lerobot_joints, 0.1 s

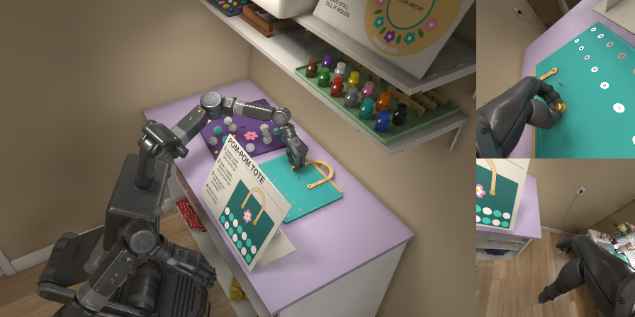R joints 57 111 17 123 118 -94 37, 319 -346 1043, 0 0 -100, 100 0 0, 96, tips 15 -12 123, 21 106 124, 4 106 125, -13 107 122, -28 104 102. L joints 130 54 -113 74 125 -57 -37, 645 319 835, 1 -1 -100, -67 74 -1, 5, tips 14 -36 123, 24 -59 125, 6 -52 123, -10 -43 56, -22 -42 51. Torso joints 101. Base. Camera 514 -955 2060, -6 73 -68, 100 6 -3
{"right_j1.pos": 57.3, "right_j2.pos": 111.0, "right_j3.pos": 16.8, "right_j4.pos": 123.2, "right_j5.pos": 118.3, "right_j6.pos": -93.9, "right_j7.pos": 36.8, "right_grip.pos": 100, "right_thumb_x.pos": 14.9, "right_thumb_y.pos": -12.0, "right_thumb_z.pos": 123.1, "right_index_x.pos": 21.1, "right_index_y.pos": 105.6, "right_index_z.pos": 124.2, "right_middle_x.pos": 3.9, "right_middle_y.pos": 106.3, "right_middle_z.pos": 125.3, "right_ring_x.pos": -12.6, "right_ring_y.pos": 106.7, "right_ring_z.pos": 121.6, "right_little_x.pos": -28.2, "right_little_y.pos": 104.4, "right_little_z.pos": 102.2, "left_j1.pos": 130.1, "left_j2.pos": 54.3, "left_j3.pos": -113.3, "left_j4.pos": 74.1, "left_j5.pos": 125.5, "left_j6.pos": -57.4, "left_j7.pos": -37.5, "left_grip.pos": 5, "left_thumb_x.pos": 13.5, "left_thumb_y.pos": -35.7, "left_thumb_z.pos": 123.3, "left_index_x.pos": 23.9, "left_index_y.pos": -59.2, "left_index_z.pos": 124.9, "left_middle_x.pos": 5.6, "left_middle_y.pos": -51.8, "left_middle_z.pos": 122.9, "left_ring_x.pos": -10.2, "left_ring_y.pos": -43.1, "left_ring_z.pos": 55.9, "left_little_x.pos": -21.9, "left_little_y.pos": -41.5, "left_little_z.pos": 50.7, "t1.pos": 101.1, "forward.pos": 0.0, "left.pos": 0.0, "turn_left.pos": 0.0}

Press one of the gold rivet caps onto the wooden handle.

{"right_j1.pos": 57.3, "right_j2.pos": 111.1, "right_j3.pos": 16.9, "right_j4.pos": 123.2, "right_j5.pos": 118.3, "right_j6.pos": -93.9, "right_j7.pos": 36.8, "right_grip.pos": 100, "right_thumb_x.pos": 14.9, "right_thumb_y.pos": -12.0, "right_thumb_z.pos": 123.1, "right_index_x.pos": 21.1, "right_index_y.pos": 105.6, "right_index_z.pos": 124.2, "right_middle_x.pos": 3.9, "right_middle_y.pos": 106.3, "right_middle_z.pos": 125.3, "right_ring_x.pos": -12.6, "right_ring_y.pos": 106.7, "right_ring_z.pos": 121.6, "right_little_x.pos": -28.2, "right_little_y.pos": 104.3, "right_little_z.pos": 102.2, "left_j1.pos": 131.5, "left_j2.pos": 53.8, "left_j3.pos": -114.8, "left_j4.pos": 73.8, "left_j5.pos": 126.4, "left_j6.pos": -58.0, "left_j7.pos": -37.6, "left_grip.pos": 0, "left_thumb_x.pos": 17.8, "left_thumb_y.pos": -55.4, "left_thumb_z.pos": 115.4, "left_index_x.pos": 21.4, "left_index_y.pos": -48.0, "left_index_z.pos": 120.9, "left_middle_x.pos": 5.1, "left_middle_y.pos": -47.2, "left_middle_z.pos": 120.2, "left_ring_x.pos": -10.4, "left_ring_y.pos": -43.3, "left_ring_z.pos": 55.9, "left_little_x.pos": -21.3, "left_little_y.pos": -41.1, "left_little_z.pos": 50.8, "t1.pos": 101.2, "forward.pos": 0.1, "left.pos": -0.1, "turn_left.pos": 0.0}
